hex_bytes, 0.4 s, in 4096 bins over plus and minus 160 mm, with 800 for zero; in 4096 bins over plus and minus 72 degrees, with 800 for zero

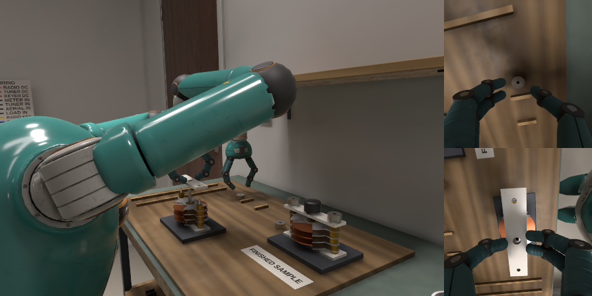R -91 204 804, -2 100 0, -89 -1 -45, 25, tips 0 -24 130, 12 19 131, -12 19 131. L 50 279 1052, 0 100 0, 97 0 25, 40, tips 0 29 146, 12 -28 146, -12 -28 146. Base. Camera 346, -1 15 99, 100 4 0

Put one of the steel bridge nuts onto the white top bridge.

7A38018758007FA7B8EA3800800800800800800800800800800800800800800800AF0800800800800800800800800800800800800
